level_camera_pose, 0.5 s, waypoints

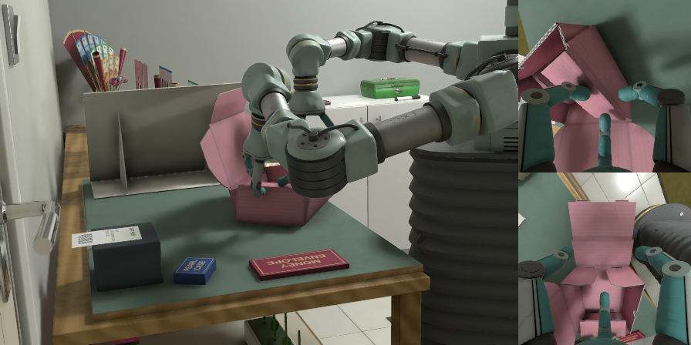R 107 319 1599, 0 100 0, 64 0 -77, 100, tips 0 -58 147, 50 29 147, -50 29 146. L 2 345 1348, -3 94 35, -36 31 -88, 45, tips 0 30 133, 26 -15 132, -26 -15 133. Base. Camera 439, -1 23 97, 100 4 0
R527580650500600500564500423100t500500500i500500500m500500500 L500586587497594535464531412045t500500500i500500500m500500500 B500500500

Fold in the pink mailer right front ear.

R518579630502600505564502424100m501500500 L501589587496594534463530412055t500500501i516499508
